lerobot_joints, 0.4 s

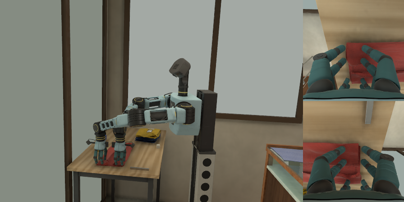R joints 86 -9 -110 65 95 -74 -7, 444 92 832, -1 -5 -100, 16 99 -5, 36, tips 19 -26 131, 19 26 131, -19 27 131, -19 -26 131. L joints 88 13 -113 59 -77 68 -55, 568 79 833, -1 -5 -100, -16 -99 5, 37, tips 18 26 131, 19 -26 131, -19 -26 131, -19 26 131. Torso joints 688. Base. Camera 344 1494 1450, -6 -99 -16, -100 5 4
{"right_j1.pos": 86.3, "right_j2.pos": -9.2, "right_j3.pos": -109.8, "right_j4.pos": 64.6, "right_j5.pos": 94.7, "right_j6.pos": -74.1, "right_j7.pos": -7.2, "right_grip.pos": 32, "right_thumb_x.pos": 18.6, "right_thumb_y.pos": -26.1, "right_thumb_z.pos": 130.7, "right_index_x.pos": 18.6, "right_index_y.pos": 26.2, "right_index_z.pos": 130.9, "right_middle_x.pos": -18.6, "right_middle_y.pos": 26.6, "right_middle_z.pos": 130.8, "right_ring_x.pos": -18.6, "right_ring_y.pos": -26.0, "right_ring_z.pos": 130.8, "left_j1.pos": 88.1, "left_j2.pos": 12.7, "left_j3.pos": -112.6, "left_j4.pos": 58.9, "left_j5.pos": -77.0, "left_j6.pos": 67.6, "left_j7.pos": -55.2, "left_grip.pos": 33, "left_thumb_x.pos": 18.4, "left_thumb_y.pos": 26.4, "left_thumb_z.pos": 131.0, "left_index_x.pos": 18.6, "left_index_y.pos": -26.4, "left_index_z.pos": 131.0, "left_middle_x.pos": -18.6, "left_middle_y.pos": -26.2, "left_middle_z.pos": 131.1, "left_ring_x.pos": -18.6, "left_ring_y.pos": 26.2, "left_ring_z.pos": 131.0, "t1.pos": 687.9, "forward.pos": 0.0, "left.pos": 0.0, "turn_left.pos": 0.0}

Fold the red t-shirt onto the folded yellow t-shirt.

{"right_j1.pos": 84.7, "right_j2.pos": -9.8, "right_j3.pos": -110.5, "right_j4.pos": 63.2, "right_j5.pos": 93.9, "right_j6.pos": -73.2, "right_j7.pos": -7.7, "right_grip.pos": 32, "right_thumb_x.pos": 18.6, "right_thumb_y.pos": -25.9, "right_thumb_z.pos": 130.7, "right_index_x.pos": 18.6, "right_index_y.pos": 25.7, "right_index_z.pos": 130.5, "right_middle_x.pos": -18.6, "right_middle_y.pos": 26.8, "right_middle_z.pos": 130.7, "right_ring_x.pos": -18.6, "right_ring_y.pos": -26.2, "right_ring_z.pos": 130.8, "left_j1.pos": 86.4, "left_j2.pos": 11.8, "left_j3.pos": -112.9, "left_j4.pos": 57.0, "left_j5.pos": -77.4, "left_j6.pos": 66.5, "left_j7.pos": -56.0, "left_grip.pos": 33, "left_thumb_x.pos": 18.4, "left_thumb_y.pos": 26.5, "left_thumb_z.pos": 130.9, "left_index_x.pos": 18.6, "left_index_y.pos": -26.6, "left_index_z.pos": 131.0, "left_middle_x.pos": -18.6, "left_middle_y.pos": -26.4, "left_middle_z.pos": 131.1, "left_ring_x.pos": -18.6, "left_ring_y.pos": 26.4, "left_ring_z.pos": 131.0, "t1.pos": 687.9, "forward.pos": 0.0, "left.pos": 0.0, "turn_left.pos": 0.0}
